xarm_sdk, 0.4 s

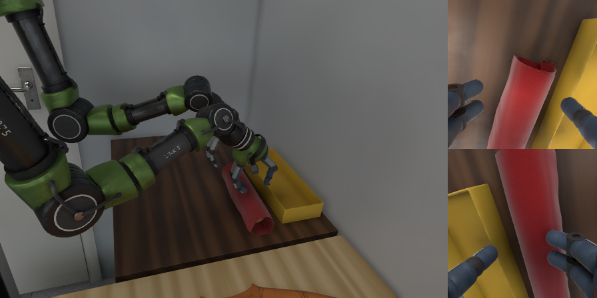R 621 -18 896, 26 7 -96, -96 15 -24, 50, tips 0 -34 145, 12 32 147, -12 33 147. L 593 128 900, 17 -2 -99, 97 19 16, 79, tips 0 49 146, 12 -48 147, -12 -47 147. Base. Camera 303 -651 1379, 29 83 -48, 95 -29 7
right.set_servo_cartesian([621.2, -17.6, 895.7, -165.8, 6.2, -97.5])
right.set_gripper_position(335)
right.move_thumb(0.0, -34.1, 145.3)
right.move_index(11.5, 32.5, 146.5)
right.move_middle(-11.5, 33.0, 146.7)
left.set_servo_cartesian([593.4, 128.2, 899.5, 170.9, 3.1, 100.7])
left.set_gripper_position(534)
left.move_thumb(0.0, 48.8, 145.7)
left.move_index(11.5, -47.6, 146.6)
left.move_middle(-11.5, -47.3, 146.8)
base.move(0.0, 0.0, 0.0)

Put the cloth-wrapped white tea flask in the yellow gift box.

right.set_servo_cartesian([612.3, -26.2, 894.4, -171.8, 10.9, -88.2])
right.set_gripper_position(336)
right.move_thumb(0.0, -34.3, 145.3)
right.move_index(11.5, 32.8, 146.3)
right.move_middle(-11.5, 32.5, 146.4)
left.set_servo_cartesian([612.9, 81.3, 894.9, 172.0, 5.3, 95.0])
left.set_gripper_position(537)
left.move_thumb(0.0, 49.0, 145.7)
left.move_index(11.5, -47.9, 146.6)
left.move_middle(-11.5, -47.7, 146.8)
base.move(0.2, -0.1, 0.0)
